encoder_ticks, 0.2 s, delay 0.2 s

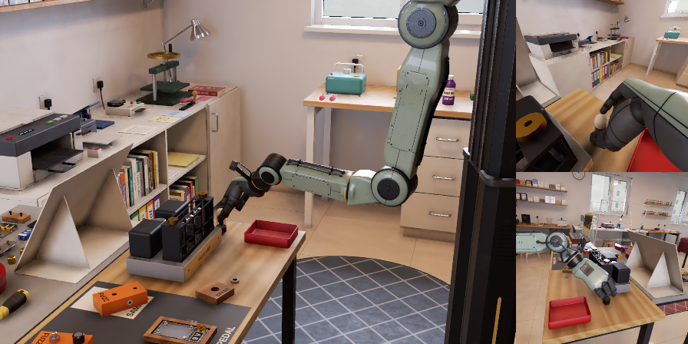R joints 25 2 92 -22 -49 79, 596 -273 75, 57 6 -82, 11 -99 0, 27, tips 19 24 148, 20 88 150, 8 53 89, -13 48 80. Torso joints 759. Base. Camera 383 1571 839, 5 -94 -32, -100 -6 0
2333,2068,3093,1798,1495,2943,27,19,24,148,20,88,150,8,53,89,-13,48,80,759,0,0,2048

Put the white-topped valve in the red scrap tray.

2333,2068,3094,1798,1494,2943,19,19,30,148,20,83,150,8,53,89,-13,48,80,759,0,0,2048
